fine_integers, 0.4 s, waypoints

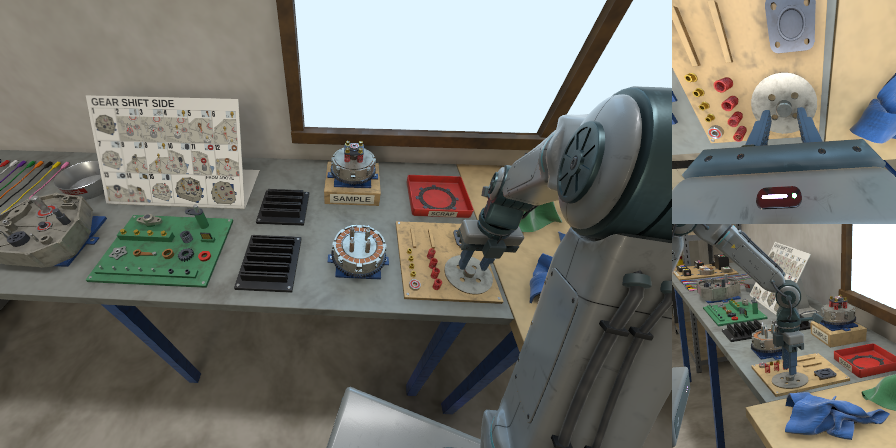R 496 27 52, -1 0 -100, 30 -96 0, 37. Base. Head 21 46. Camera -1 178 617, 65 24 -72, 35 -94 0
49554,2666,5242,-31033,-4700,90,3739,0,0,0,3585,8088

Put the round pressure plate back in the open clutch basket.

49480,2652,2814,-31134,-4636,86,3739,1,0,0,3562,8089
